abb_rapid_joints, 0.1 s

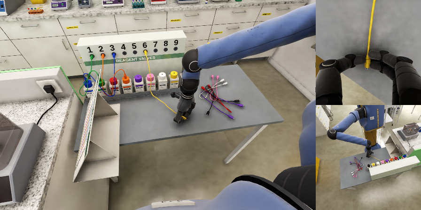R joints 102 50 -125 126 -64 -9 -145, 570 -281 809, -1 0 -100, 61 -79 0, 6, tips 0 -17 158, 15 9 160, -15 14 160. Torso joints 696. Base. Camera 131 -26 1507, 62 -16 -77, -25 -97 0
MoveAbsJ [101.8,49.6,-125.2,126.1,-64.3,-8.6,-145.2], vmax, fine, tool0;
g_MoveTo 5.9;
Set_thumb [0.0,-17.2,158.0];
Set_index [15.2,8.5,159.8];
Set_middle [-15.2,13.9,159.6];
Set_torso [695.5];
Set_base [0.0,0.0,0.0];

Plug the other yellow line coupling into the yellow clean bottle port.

MoveAbsJ [103.2,49.4,-125.7,126.6,-64.4,-7.7,-144.7], vmax, fine, tool0;
g_MoveTo 0.0;
Set_thumb [0.0,-5.4,151.9];
Set_index [15.2,-0.2,154.3];
Set_middle [-15.2,4.9,155.0];
Set_torso [696.5];
